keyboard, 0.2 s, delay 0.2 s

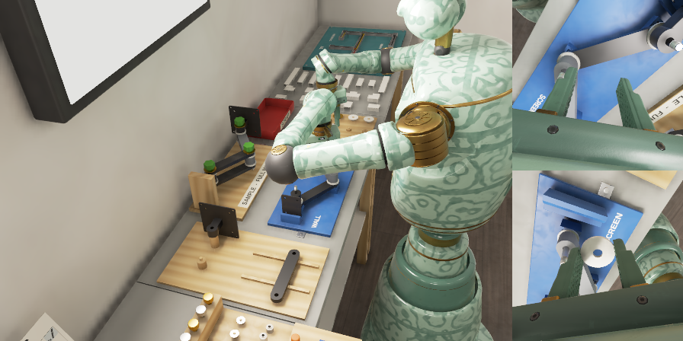R 176 879 1434, 7 99 -12, 97 -4 23, 37. L 120 888 1224, 0 100 1, -100 0 -10, 48. Base. Camera 1018, -5 59 81, 100 8 0

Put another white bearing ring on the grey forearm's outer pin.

R> a11 r2 s12 k1 x37 L> a16 f3 s42 e3
